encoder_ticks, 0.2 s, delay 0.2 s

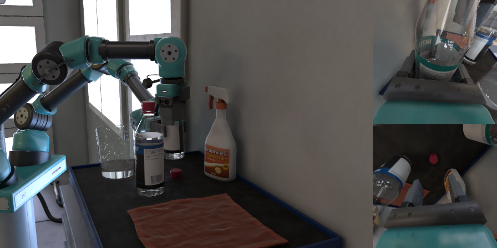R joints -1 45 45 -17 89 -156, 757 -377 180, 2 5 -100, 39 92 5, 56. L joints -23 56 82 145 38 6, 736 -232 115, 70 -72 0, -72 -70 -5, 68. Camera 896 -1427 395, -9 97 -21, 100 10 0
2038,2564,2558,1850,3059,271,56,1788,2682,2979,3698,2479,2120,68

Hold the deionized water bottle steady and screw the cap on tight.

2044,2571,2593,1851,3012,267,56,1794,2695,2983,3708,2493,2139,64
